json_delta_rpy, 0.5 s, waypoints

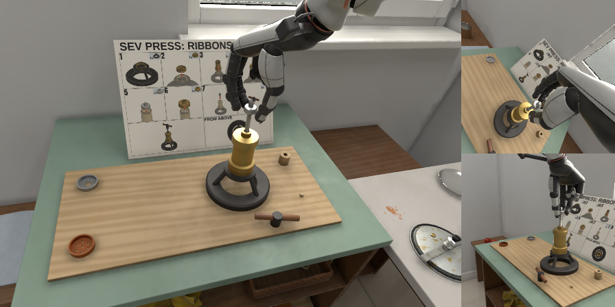R 762 -133 245, -1 -1 -100, 97 24 -1, 35, tips 21 38 177, 33 95 178, 9 95 178, -14 57 94, -30 55 85. Camera 343 163 559, 64 -40 -65, -46 -88 10

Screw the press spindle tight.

{"arm": {"position": {"x": 0.8, "y": 0.0, "z": -0.6}, "rotation": {"roll": 0.9, "pitch": 0.0, "yaw": 38.1}, "thumb": {"thumb_x": 0.2, "thumb_y": 0.1, "thumb_z": 0.0}, "index": {"index_x": -0.2, "index_y": 0.5, "index_z": 0.1}, "middle": {"middle_x": 0.0, "middle_y": 0.4, "middle_z": -0.3}, "ring": {"ring_x": -0.1, "ring_y": 0.5, "ring_z": -0.5}, "little": {"little_x": -0.5, "little_y": 0.6, "little_z": -0.7}}}
